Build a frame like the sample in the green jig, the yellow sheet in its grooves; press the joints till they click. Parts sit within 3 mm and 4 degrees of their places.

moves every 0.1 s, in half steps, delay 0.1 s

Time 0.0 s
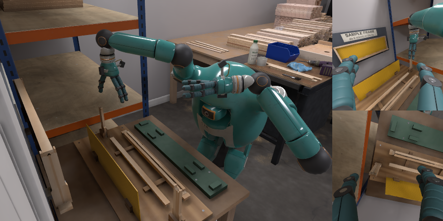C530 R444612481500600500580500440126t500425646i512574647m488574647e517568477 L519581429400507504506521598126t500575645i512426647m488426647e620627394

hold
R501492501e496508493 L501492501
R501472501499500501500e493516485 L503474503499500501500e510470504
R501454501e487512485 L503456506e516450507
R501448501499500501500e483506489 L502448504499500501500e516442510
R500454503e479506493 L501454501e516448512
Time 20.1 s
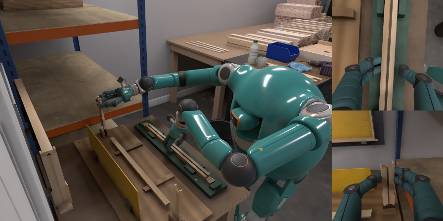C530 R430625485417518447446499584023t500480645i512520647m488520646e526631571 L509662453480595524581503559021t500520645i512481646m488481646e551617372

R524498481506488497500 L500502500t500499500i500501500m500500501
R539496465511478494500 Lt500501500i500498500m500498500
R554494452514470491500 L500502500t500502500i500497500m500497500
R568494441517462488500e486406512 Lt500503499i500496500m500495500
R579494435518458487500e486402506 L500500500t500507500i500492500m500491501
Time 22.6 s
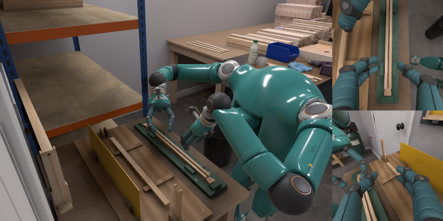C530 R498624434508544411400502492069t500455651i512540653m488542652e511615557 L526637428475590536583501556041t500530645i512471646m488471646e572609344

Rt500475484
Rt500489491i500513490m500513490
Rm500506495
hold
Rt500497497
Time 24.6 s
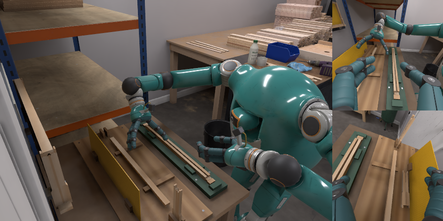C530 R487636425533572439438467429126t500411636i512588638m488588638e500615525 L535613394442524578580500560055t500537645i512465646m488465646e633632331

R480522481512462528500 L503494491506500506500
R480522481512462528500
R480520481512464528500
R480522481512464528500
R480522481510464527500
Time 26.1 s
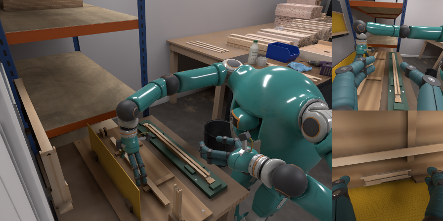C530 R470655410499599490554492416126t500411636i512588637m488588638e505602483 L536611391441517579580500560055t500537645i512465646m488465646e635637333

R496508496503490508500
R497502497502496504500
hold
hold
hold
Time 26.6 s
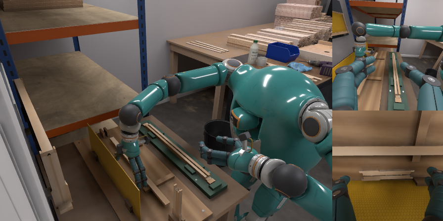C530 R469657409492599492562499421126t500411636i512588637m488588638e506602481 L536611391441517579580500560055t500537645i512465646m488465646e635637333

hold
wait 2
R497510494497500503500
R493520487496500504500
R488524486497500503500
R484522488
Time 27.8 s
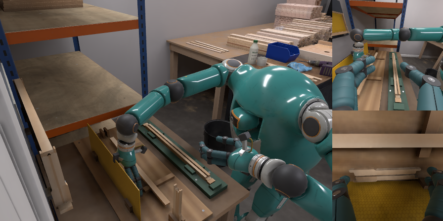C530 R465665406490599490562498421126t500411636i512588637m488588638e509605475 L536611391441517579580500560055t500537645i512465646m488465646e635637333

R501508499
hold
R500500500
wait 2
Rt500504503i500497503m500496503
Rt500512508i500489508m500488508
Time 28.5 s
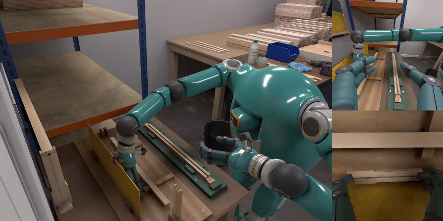C530 R465666405490599490562499421126t500411636i512588637m488588638e510606475 L536611391441517579580500560055t500537645i512465646m488465646e635637333

Rt500512508i500488508
Rt500512506i500487507m500488506
Rt500503501i500497501m500498500
Rt500507503i500495502m500497501
Rt500510504i500491503m500493503
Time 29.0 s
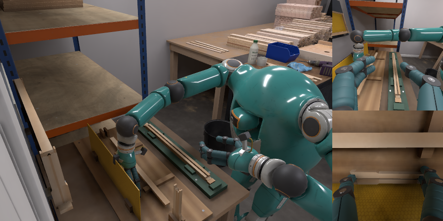C530 R465666405490599490562498421126t500422643i512578644m488577645e510606475 L536611391441517579580500560055t500537645i512465646m488465646e635637333

hold
Rt500510504m500492503
Rt500512504i500492503m500489504
hold
Rt500512504i500493503m500488504
Rt500511504i500494503m500489504
Rt500509503i500496502m500491503
Rt500508503
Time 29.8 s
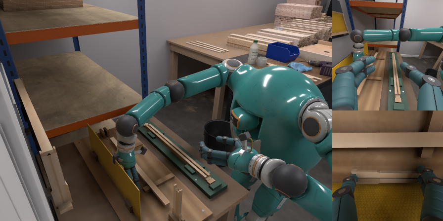C530 R464665406490599490561498421126t500425645i512573647m488575646e510606475 L536611391441517579580500560055t500537645i512465646m488465646e635637333

Ri500497501m500491504
hold
Rm500490504
Rt500508503i500498501m500492503
Rt500506502i500500501m500494502
R500502500t500505502i500501500
R500496500t500504502
R501490501t500504502m500492503
R503484506t500505502i500496501
R506478508t500507503i500495502m500493503
R510474510t500507502
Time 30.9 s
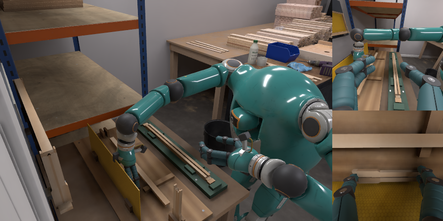C530 R465663406490599490561499421126t500426646i512573647m488572647e509605476 L536611391441517579580500560055t500537645i512465646m488465646e635637333

R514474511t500498499i500502499m500503498
R514476511
R513484510t500495498
R510490507t500498499
R504496504500500500500
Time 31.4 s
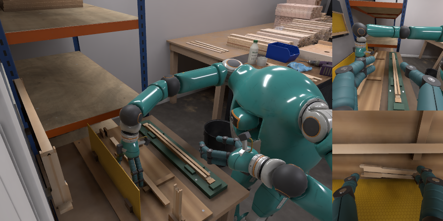C530 R468657409490599490562499421126t500426646i512572647m488572647e505603483 L536611391441517579580500560055t500537645i512465646m488465646e635637333

Rm500501500
hold
hold
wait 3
R497508494501504499500t500493497i500507497m500507497
R493516490503510497500
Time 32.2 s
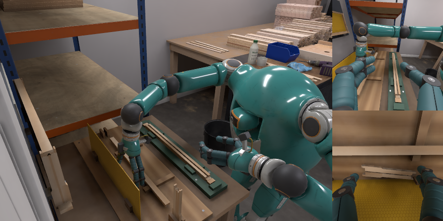C530 R469656410490599490562499421126t500426645i512573647m488573646e505603484 L536611391441517579580500560055t500537645i512465646m488465646e635637333

R493522487504512496500i500506497m500506497
R493522487504512496500
R493520490503508497500
R494518494
R497518497
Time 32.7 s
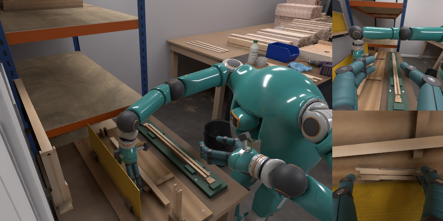C530 R467662407493600494554499416126t500419642i512580644m488580643e510604474 L536611391441517579580500560055t500537645i512465646m488465646e635637333

R497516500
R500512500
R500508500
R497506506501498499500
R495502511
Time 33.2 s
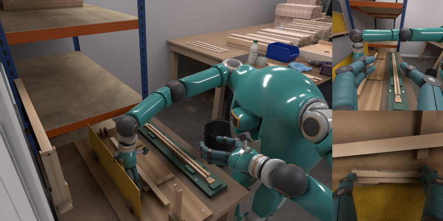C530 R466665406493600494554499416126t500418642i512580643m488580643e511606473 L536611391441517579580500560055t500537645i512465646m488465646e635637333

R492500517501498499500
R491500521501496499500
R493500524504492496500
R498500523504488493500
R498500520504488493500
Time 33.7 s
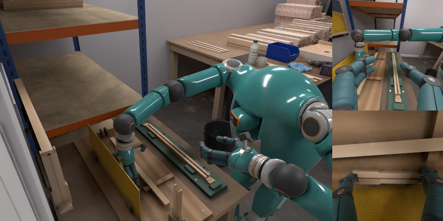C530 R464666411495600496557500418126t500418642i512580643m488580643e509606476 L536611391441517579580500560055t500537645i512465646m488465646e635637333

R496500518506490494500
R496500513504492496500
R499500507501494499500
R502500504
hold
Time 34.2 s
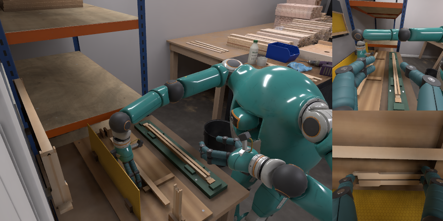C530 R464666415500600499564499424126t500418642i512580643m488580643e509606476 L536611391441517579580500560055t500537645i512465646m488465646e635637333

hold
hold
R500498494501496499500t500510503i500491503m500492503
R500496492501492499500i500488503m500488503
R500496492t500508503m500489503
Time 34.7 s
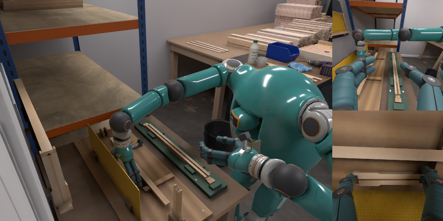C530 R464666416500600499565499424126t500420643i512579644m488579644e510606475 L536611391441517579580500560055t500537645i512465646m488465646e635637333

R500500497t500500501i500496502m500502500
Rt500508504i500494503m500497502 L500500500
Rt500516505i500489504m500491504
Rt500517505i500487504m500487505
Rt500518505i500487502m500482506
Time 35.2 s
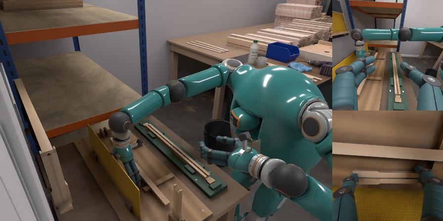C530 R464665415500600500567500426126t500426646i512566648m488577644e511605473 L536611391441517579580500560055t500537645i512465646m488465646e635637333

Ri500490501m500478507
Ri500492500m500476507
Rt500515503i500494500m500482506
Rt500514502i500494500m500483506
Rt500514501i500495499
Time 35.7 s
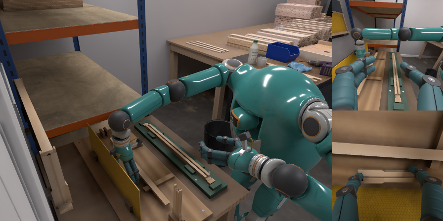C530 R464664414501600498567498426111t500436649i512554650m488575645e511605473 L536611391441517579580500560055t500537645i512465646m488465646e635637333

Rt500511500i500498499m500482505
R500506500t500507501m500484505
R500494500t500501501i500501500m500494502
R500482500t500498501i500502501m500501500
R500480500t500496500i500504501m500505497
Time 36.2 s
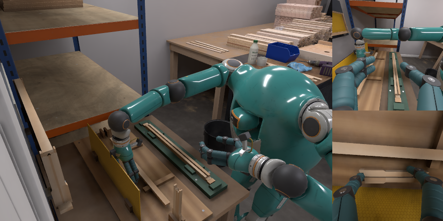C530 R464664414501600498567498426105t500440649i512550649m488574646e511604473 L536611391441517579580500560055t500537645i512465646m488465646e635637333

R501482499t500489498i500515501m500511494
R504492493501504501500t500479492i500528493m500517489
R507500487500508503500t500478490i500529490
R510504484499510501500t500483491i500522490m500509494
R508504486499510501500t500491494i500512493m500501499
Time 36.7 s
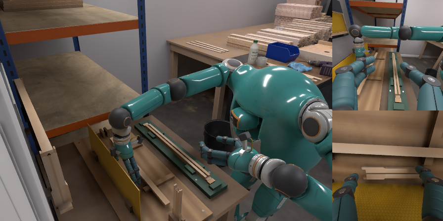C530 R465660413499600499565500424126t500421644i512574646m488588638e511603472 L536611391441517579580500560055t500537645i512465646m488465646e635637333

R505504489i500506496m500496503
hold
R500500500
hold
hold
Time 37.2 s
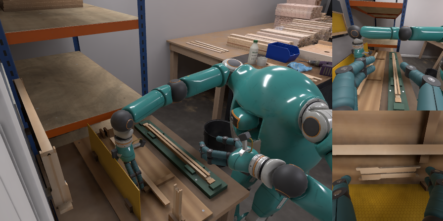C530 R466661410499600499562500421126t500412638i512586639m488587638e512603471 L536611391441517579580500560055t500537645i512465646m488465646e635637333

hold
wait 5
R503510494499500501500
R504520487
R501522490499500501500
R501518496
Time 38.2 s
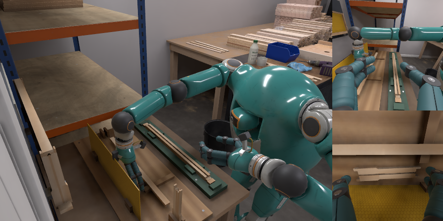C530 R466663409498600498562500421126t500412638i512586639m488587639e513604470 L536611391441517579580500560055t500537645i512465646m488465646e635637333

R500512500
R500508500
hold
hold
hold
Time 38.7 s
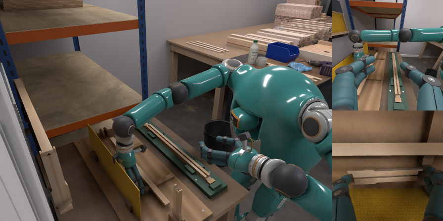C530 R466666409498600498562500421126t500412638i512586639m488587639e513606470 L536611391441517579580500560055t500537645i512465646m488465646e635637333

hold
Rt500510506i500493505m500491506
Rt500512507i500489507m500488507
Rt500509506i500489507
Rt500502501i500499500m500498501
Rt500506502i500499500m500497501
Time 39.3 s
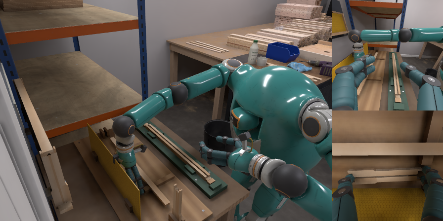C530 R467666409498600498562500421126t500418642i512581643m488580643e513606470 L536611391441517579580500560055t500537645i512465646m488465646e635637333

R499502501t500510504i500497501m500495502
Ri500495502m500493503
Rt500510504i500493503m500491504
Ri500492503m500490504
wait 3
R500496500
R500492500
R501486501
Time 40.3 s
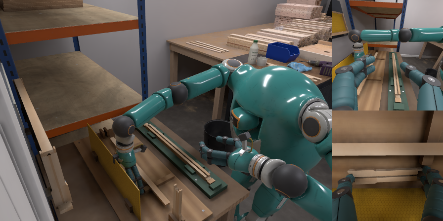C530 R466666409498600498562500421126t500419642i512581642m488581643e513606470 L536611391441517579580500560055t500537645i512465646m488465646e635637333

R503480503
R506476503e488484516
R509476505e486484520
R507480507e488490519
R507486504
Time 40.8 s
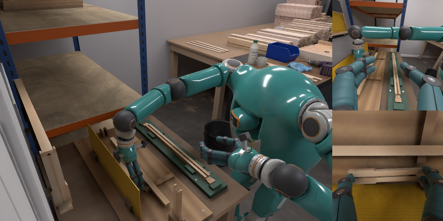C530 R468661410497600498562500421126t500419642i512581642m488581643e510603473 L536611391441517579580500560055t500537645i512465646m488465646e635637333

R504494501
hold
R500500500
hold
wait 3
R500486500
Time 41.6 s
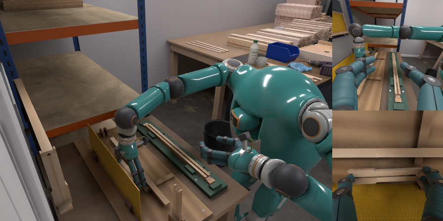C530 R468659410498600498562500421126t500419642i512581642m488581643e509602475 L536611391441517579580500560055t500537645i512465646m488465646e635637333

R500466500
R504442501497500497500
R511426500491500495500
R528428502478500485500
R545440505468500475500
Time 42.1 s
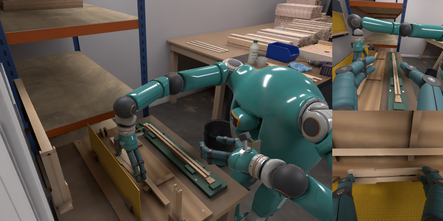C530 R470647410500600495562496421126t500419642i512581642m488581643e508597477 L536611391441517579580500560055t500537645i512465646m488465646e635637333

R551454507464502471500e466516584
R555462506461502471500e472528584
R558466503460500470500e479540577
R558468503460500470500e486546570
R557468504461502468500
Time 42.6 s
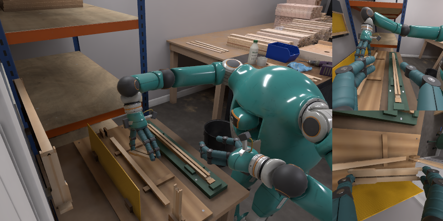C530 R484633411523589462555456429126t500419642i512581642m488581643e500602499 L536611391441517579580500560055t500537645i512465646m488465646e635637333

R555466503461502468500
R555470503460500470500
R558470503460500470500
R557468504460500470500
R557468502460500470500
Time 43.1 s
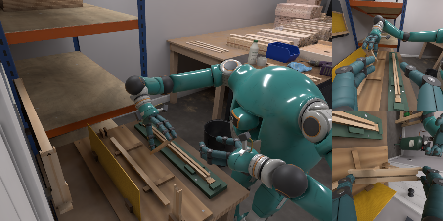C530 R500624411544560433536420453126t500419642i512581642m488581643e500618515 L536611391441517579580500560055t500537645i512465646m488465646e635637333

R558470500461500471500
R559470502463500470500e529574525
R559476502463500470500e536578520
R555490500463500473500e544586512 L499500501
R538526501473502479500 L493502507
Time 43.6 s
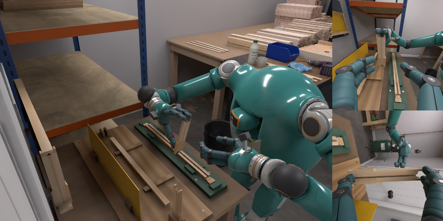C530 R516614411554518418511402486126t500419642i512581642m488581643e507638522 L536611391441517579580500560055t500537645i512465646m488465646e635637333

R521558501484500488500 L486506517
R510558501 L477508530
R503542500 L473510537499500499500
R500520500500500500500 L475508532
R500508500 L482506522
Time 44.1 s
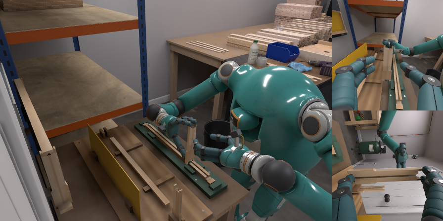C530 R522624411555500416500400500126t500419642i512581642m488581643e518654524 L531612397441518579580500560055t500537645i512465646m488465646e629636332

L492504511
hold
hold
hold
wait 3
L495504509499498501500t500495500i500505500m500505500
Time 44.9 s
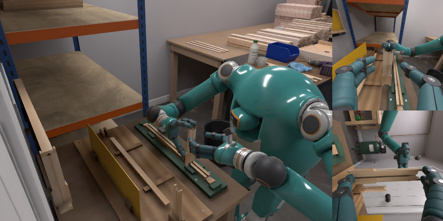C530 R522625411555500416500400500126t500419642i512581642m488581643e518654524 L529613400441518579580500560055t500537645i512465646m488465646e627635332

L489508517500498503500
L484508523
L479510527t500495500i500505500m500505500
L481508526t500495500i500505500m500505500
L486504520i500505500m500505500e483492498
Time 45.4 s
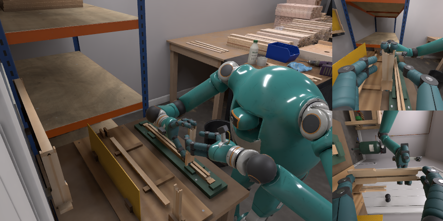C530 R522625411555500416500400500126t500419642i512581642m488581643e518654524 L525615406440517578580501561043t500531645i512470646m488470647e623636332

Ri500494503 L493502510t500495500i500505500m500505500
Lt500495500i500505500m500505500
Li500505500m500505500
Lt500495500i500505500m500505500
Lt500496500i500505500m500505500
